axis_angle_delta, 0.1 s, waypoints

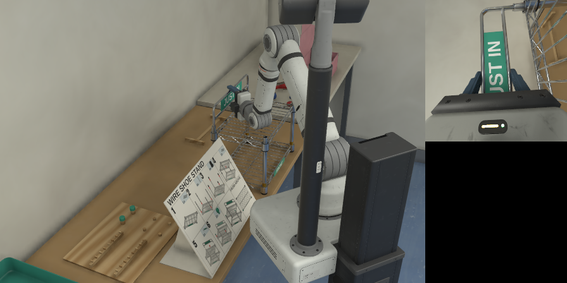R 734 -5 314, 100 7 1, 1 0 -100, 63. Base. Camera -944 767 1196, 80 -33 -51, -40 -92 -3

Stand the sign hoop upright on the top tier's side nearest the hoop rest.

position: 0.0 0.2 -0.3; rotation: -0.83 -0.25 -0.49 0.5; gripper: 5.3
base: 0.0 0.0 -0.1
